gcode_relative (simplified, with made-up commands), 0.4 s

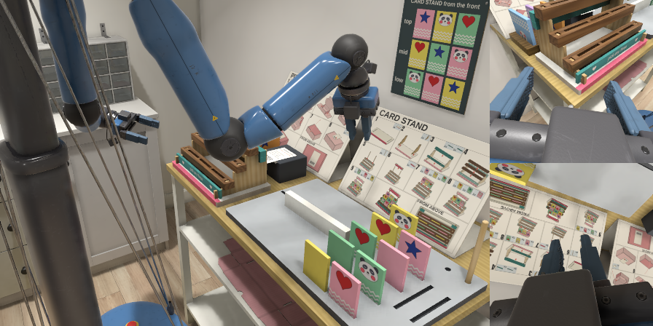R 520 -406 276, 36 1 -93, -34 93 -12, 25. L 332 312 119, 60 -76 -25, -80 -57 -19, 94. Base. Camera -318 -932 666, 59 67 -44, 75 -66 -1

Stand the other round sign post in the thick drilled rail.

T1 G91 G1 X-0.7 Y-95.3 Z-12.9 A2.6 B-1.6 C-10.3 S25.4
